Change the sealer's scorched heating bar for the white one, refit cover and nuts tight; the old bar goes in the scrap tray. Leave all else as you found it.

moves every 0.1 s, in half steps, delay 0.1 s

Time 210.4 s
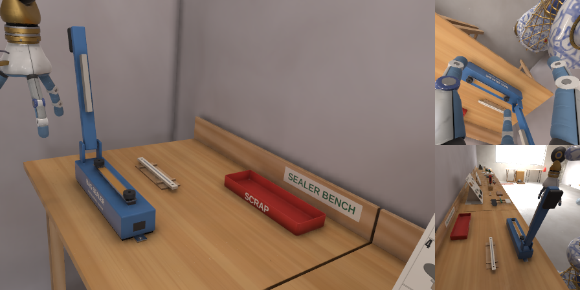C520 R412562434501600500435500576142t500418647i571541647m429541647e330495435

hold
R500496500
R500486500e500486500
R500472500e500470500
R500460500e500460500
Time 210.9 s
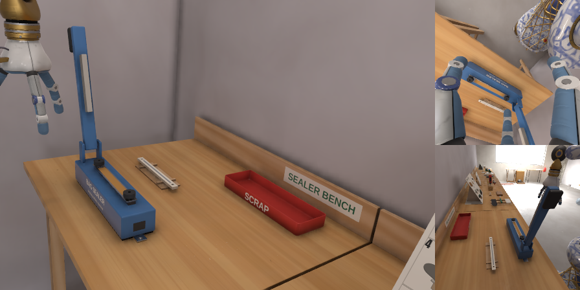C520 R412559434501600500435500576142t500418647i571541647m429541647e330494435

R500450500e500458500
R500448500e500458500
R500454500e500460500
R500462500e500460500
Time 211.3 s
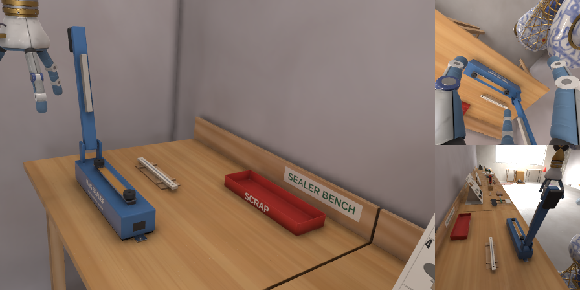C520 R412549433501600500435500576142t500418647i571541647m429541647e330485435

R500460500e500460500
R500462500e500460500
R500460500e500460500
R500460500e500460500
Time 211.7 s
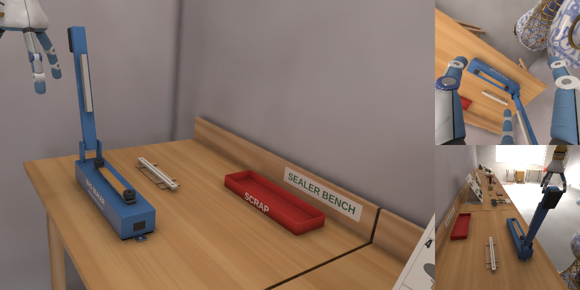C520 R412540433501600500435500576142t500418647i571541647m429541647e330477435

R500460500e500460500
R500462500e500460500
R500462500e500460500
R500466500e502460500
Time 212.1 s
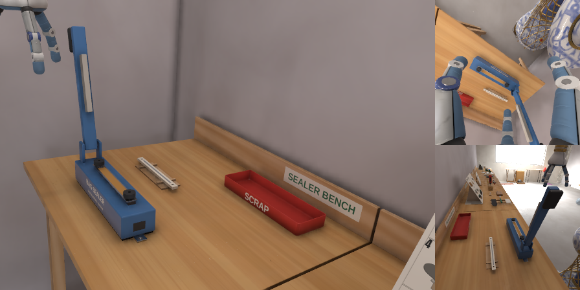C520 R412532433501600500435500576142t500418647i571541647m429541647e330468435

R500478500e502466502
Re502484502
hold
hold
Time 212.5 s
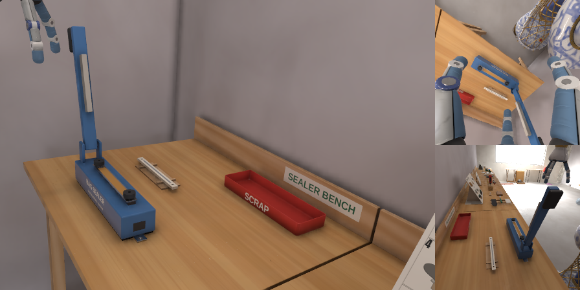C520 R412528433501600500435500576142t500418647i571541647m429541647e330461435

hold
hold
B501499500
B505493498
B511482496
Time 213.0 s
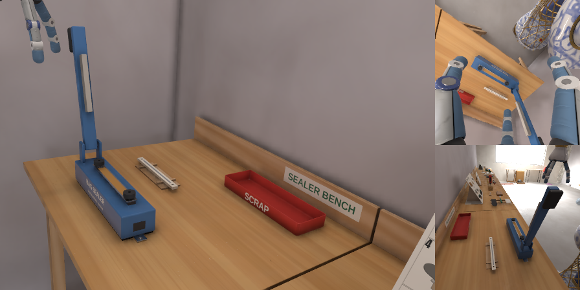C520 R412528433501600500435500576142t500418647i571541647m429541647e330461435

B517470493
B523461491
B528455489
B531450488
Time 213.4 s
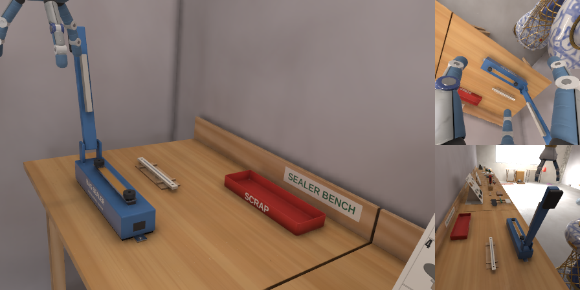C520 R427528426501600500437500578142t500418647i571541647m429541647e343461430

B532446487
R502500498 B532446487
B531449487
B528454489
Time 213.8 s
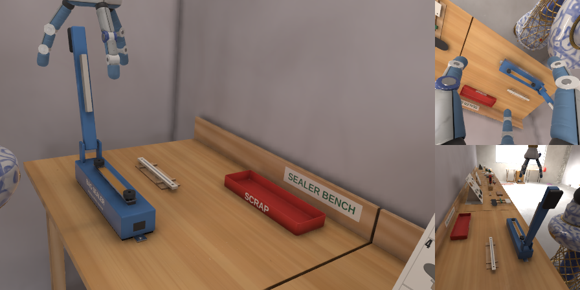C520 R453528413501600500440500580142t500418647i571541647m429541647e368461421

B523462491
B517471493
B511481495
hold
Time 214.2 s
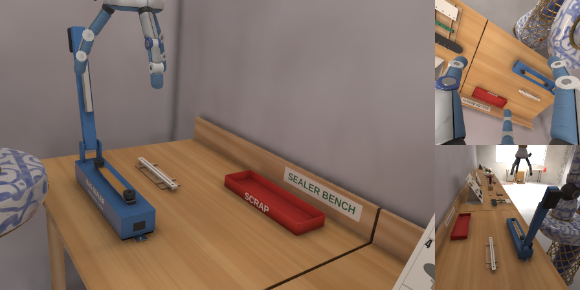C520 R470528403501600500442500582142t500418647i571541647m429541647e387461413

hold
hold
hold
hold
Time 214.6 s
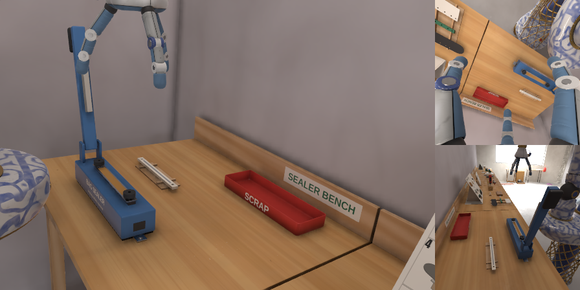C520 R470528403501600500442500582142t500418647i571541647m429541647e389461412

hold
hold
hold
hold
R502508506500502500500
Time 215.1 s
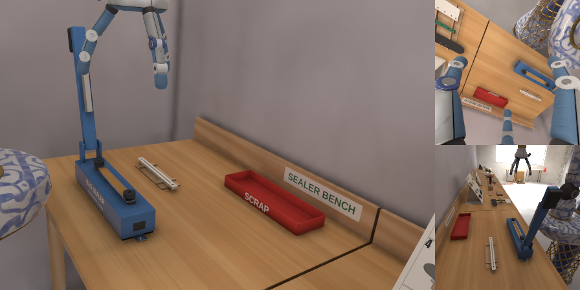C520 R470528403501600500442500582142t500418647i571541647m429541647e389461412

R509526520498508500500
R515550537494514498500
R518576555492520498500
R513602572494524498500
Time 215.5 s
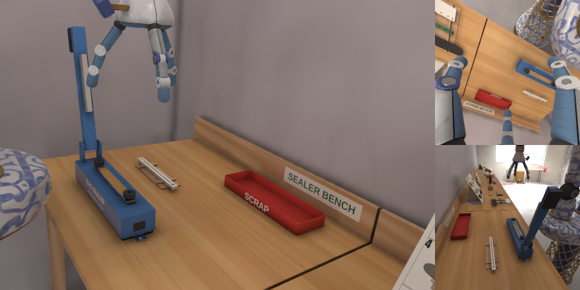C520 R473536409501600497449503586142t500418647i571541647m429541647e391461414

R503620582496528496500e533506523
R489630586498532496500e537506517
R471630583502532498500e539508515
R457622582504530498500e537508513
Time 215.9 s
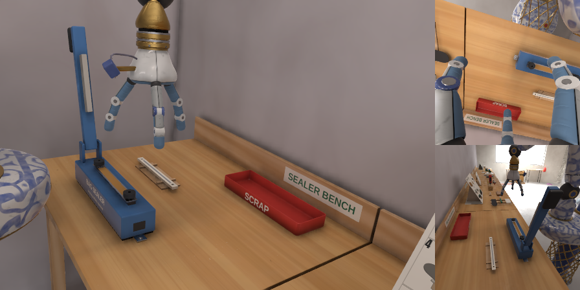C520 R472563426501600494469506595142t500418647i571541647m429541647e399463419

R451604572508528498500e532508507
R450582558510524500500e528508503
R458558544508518502500e520506501
R471534527506510502500e512504500
